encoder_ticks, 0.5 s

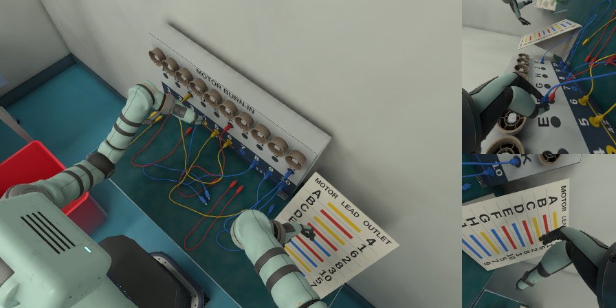R joints 126 73 -114 128 -151 111 -140, 460 -297 284, -10 -56 -82, 98 -18 0, 81, tips 13 -10 103, 18 89 104, 3 90 105. L joints 44 23 9 98 93 -101 -37, 597 184 235, 58 -15 -80, -10 96 -26, 1, tips 13 -29 104, 13 -49 105, 6 -37 53. Torso joints 227. Base. Camera 230 -235 1075, 36 27 -89, 66 -75 4
3487,2883,751,3510,335,3315,460,81,13,-10,103,18,89,104,3,90,105,2554,2310,2146,3160,3101,903,1622,1,13,-29,104,13,-49,105,6,-37,53,227,0,0,2048

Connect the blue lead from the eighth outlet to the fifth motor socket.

3487,2884,751,3511,335,3316,460,81,13,-10,103,18,89,104,3,90,105,2598,2276,2176,2939,3132,950,1393,0,16,-49,96,17,-28,96,6,-37,54,227,0,0,2048
